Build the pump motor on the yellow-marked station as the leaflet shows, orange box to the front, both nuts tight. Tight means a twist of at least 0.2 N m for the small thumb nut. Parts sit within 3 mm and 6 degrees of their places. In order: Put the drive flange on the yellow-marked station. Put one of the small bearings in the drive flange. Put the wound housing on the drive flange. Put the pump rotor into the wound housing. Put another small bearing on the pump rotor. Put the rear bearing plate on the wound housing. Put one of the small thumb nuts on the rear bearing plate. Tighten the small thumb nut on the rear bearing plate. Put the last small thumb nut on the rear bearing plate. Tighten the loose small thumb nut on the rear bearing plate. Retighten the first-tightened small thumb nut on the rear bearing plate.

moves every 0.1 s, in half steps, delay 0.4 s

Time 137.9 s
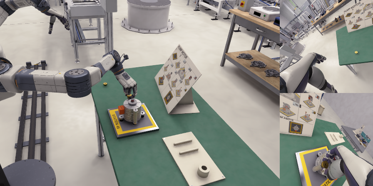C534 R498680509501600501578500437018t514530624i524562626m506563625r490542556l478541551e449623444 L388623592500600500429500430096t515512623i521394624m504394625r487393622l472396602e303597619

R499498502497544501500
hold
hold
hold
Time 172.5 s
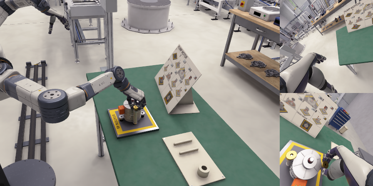C534 R507680482500600501600500497018t514529624i525561625m507563625r490543556l478542551e435627411 L388622592500600500429500430096t515512623i521394624m504394625r487393622l472396602e303597619

R500502500499608502500
R500504500499606502500
R500502500499604502500e525500596
R500502500499578502500
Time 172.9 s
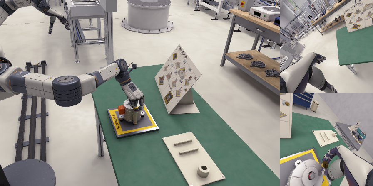C534 R507679482500600501572500431018t514529624i525561625m507563625r490543556l478542551e443621427 L388623592500600500429500430096t515512623i521394624m504394625r487393622l472396602e303597619

R500502500499538502500
hold
hold
hold
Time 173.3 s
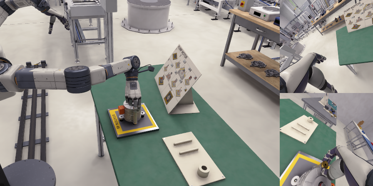C534 R507679482501600500509500400018t515530624i524562626m506563625r490543556l478542551e449619445 L388623592500600500429500430096t515512623i521394624m504394625r487393622l472396602e303597619

Rt501509498i499495499m500496499
R500502500500492500500t500502500i500499500m500499500
R500502500500454500500t500498500i500501500m500501500
R500504500500410500500t500497500i500504500m500503500
R500502500500384500500t500494500i500508500m500507500r500499501l500500501e475498401
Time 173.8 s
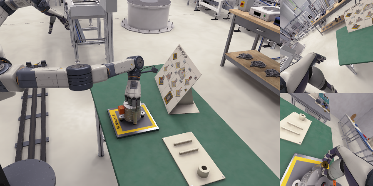C534 R507679482500600500499500400018t515530624i524562626m506563624r490543556l478542551e450619450 L388623592500600500429500430096t515512623i521394624m504394625r487393622l472396602e303597619

R500500500500380500500t500494500i500507499m500507500r500498503l500498504
R500498500500380500500t500497500m500504500r500497504l500499503
R500500500502380501500i500501500r500499506l501498505
R500498500503380499500t500501500l500500503
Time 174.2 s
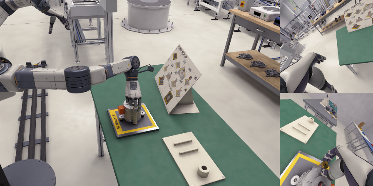C534 R507680482500600500528500404023t515527624i524564626m506565625r490543556l478542551e449619443 L388623592500600500429500430096t515512623i521394624m504394625r487393622l472396602e303597619

R498500499503380499500r500500504l500500503
R498498499501388498500m501500500
R500498500501398498500r500500502l501500501
R502498501503404499500l501500501
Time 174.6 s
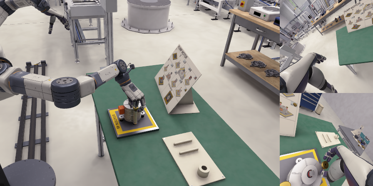C534 R507680482499600499589500455034t515522624i524571625m506571625r490540561l478540555e442622423 L388623592500600500429500430096t515512623i521394624m504394625r487393622l472396602e303597619

R503498499503410499500r500500501
R503498499503414499500l500499501
R501500498502414501500
R503500499502414501500e521484528 Le500500500
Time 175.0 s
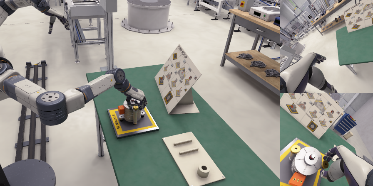C534 R507680482499600499595501531033t515523624i524571626m506571625r490540565l478540558e433628409 L388622592500600500429500430096t515512623i521394624m504394625r487393622l472396602e303597619

R502498501503410499500
R503496502503404499500
R500500500501398498500
R501500503503426499500
